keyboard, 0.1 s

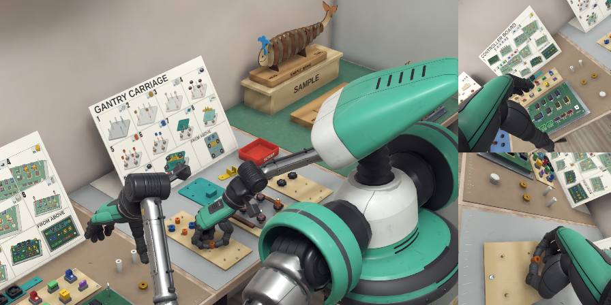R -57 1221 1486, -1 100 0, -98 -1 -18, 2, tips 18 34 106, 18 58 107, 7 44 69, -10 40 61, -21 39 55. L -216 949 1169, 0 100 0, 73 0 -68, 96, tips 15 12 123, 21 -106 124, 4 -106 125, -13 -107 122, -28 -104 102. Base. Camera 2065, -1 53 85, 100 1 0

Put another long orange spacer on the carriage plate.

R> x2
